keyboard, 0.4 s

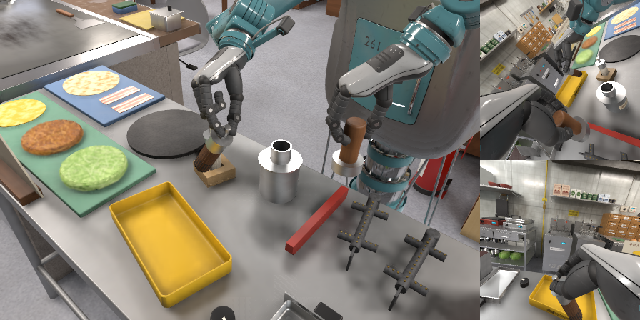R -20 332 507, 19 79 -58, -82 -19 -53, 0, tips 15 38 124, 16 59 125, 7 45 63. L 175 312 469, 0 100 0, 98 0 21, 23, tips 15 -27 124, 23 -65 125, 6 -64 126. Base. Camera 544, 0 62 79, 100 -1 0

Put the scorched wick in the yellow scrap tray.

R> a42 f40 s36 i10 e2 j13 L> x15
